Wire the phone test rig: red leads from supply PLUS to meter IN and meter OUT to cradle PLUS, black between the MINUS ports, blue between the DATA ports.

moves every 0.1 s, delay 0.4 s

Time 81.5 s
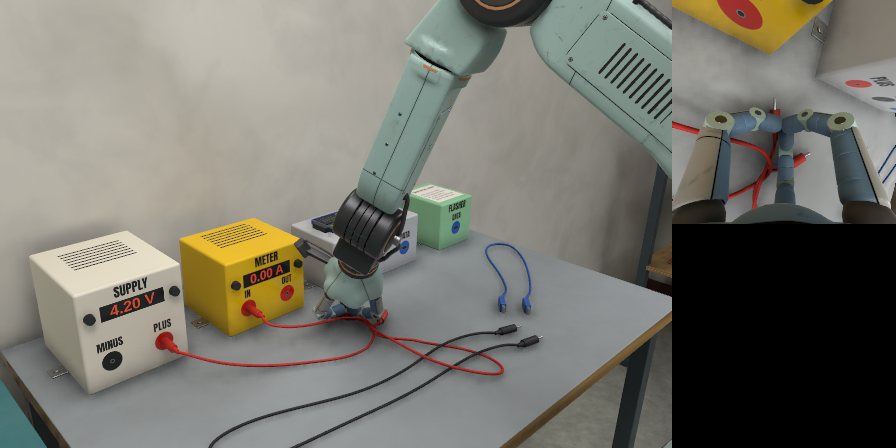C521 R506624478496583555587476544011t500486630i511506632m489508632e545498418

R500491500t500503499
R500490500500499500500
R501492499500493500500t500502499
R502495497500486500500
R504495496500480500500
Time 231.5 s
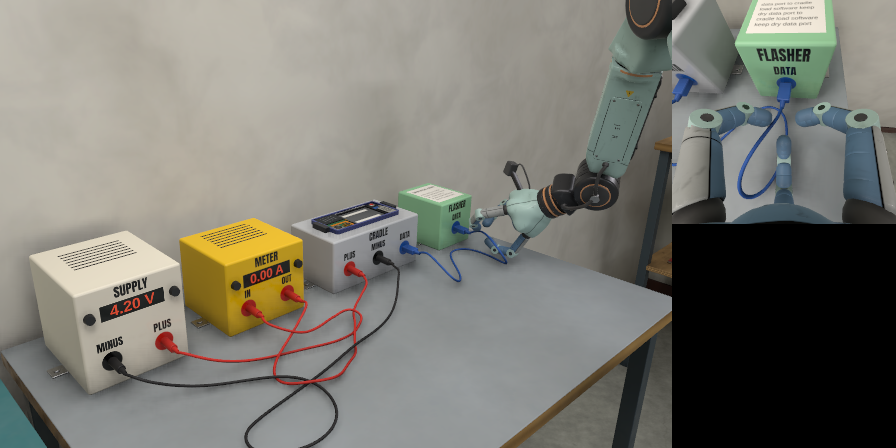C521 R575615542436557552577547543030t500477633i520511633m480511633e614503469

R512484493502497498500t500487508i519511514m481511514
R518474488503496497500t500482513
R521467483503496497500
R524462480503497498500m497502503
R523461479503498498500
R520464480502498498500
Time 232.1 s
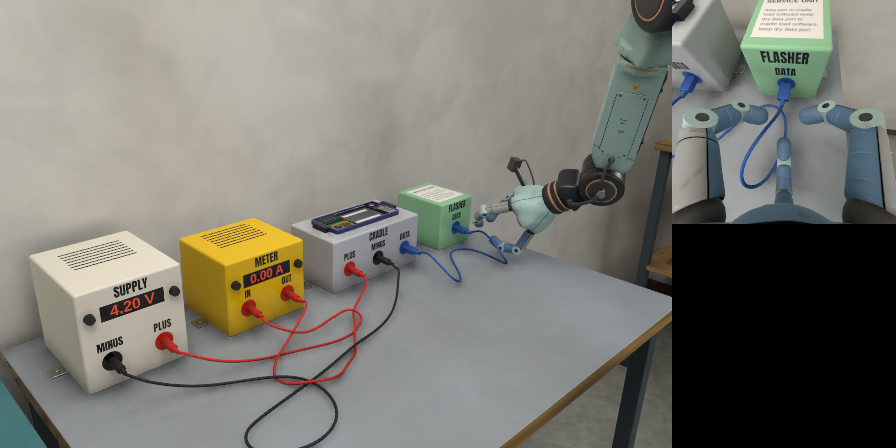C521 R578612541436557551577545545046t500470635i527516637m473516637e616500467

R516470482t500498500
R512478486500500500500
R508485490
R504491495
R501497499500500500500
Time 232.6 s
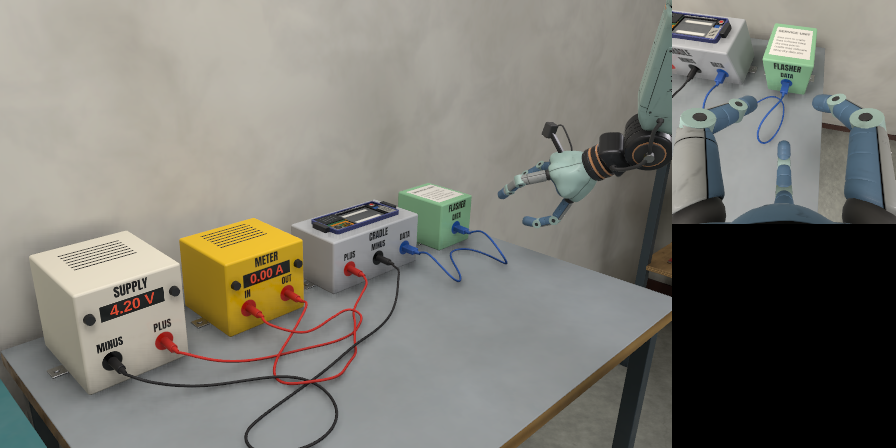C521 R591590530436557551576539552072t500457646i539522647m462522647e623480451

hold
hold
hold
hold
hold
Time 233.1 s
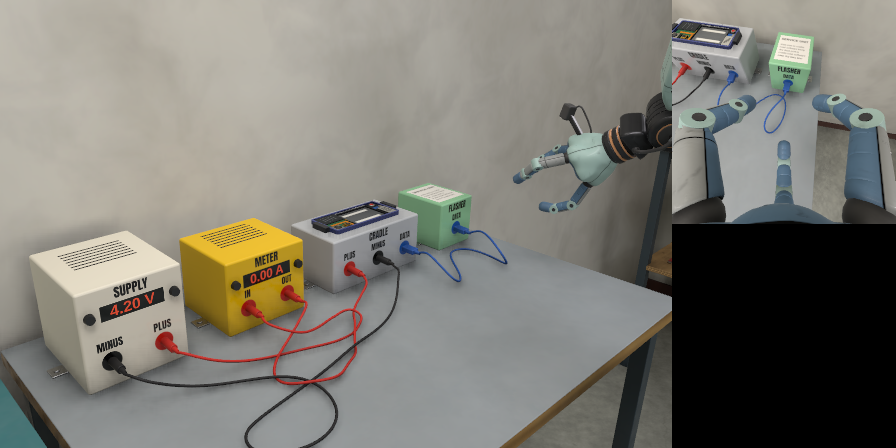C521 R594585526436557552577539552073t500456647i539522647m462522647e624477446

hold
hold
hold
hold
hold
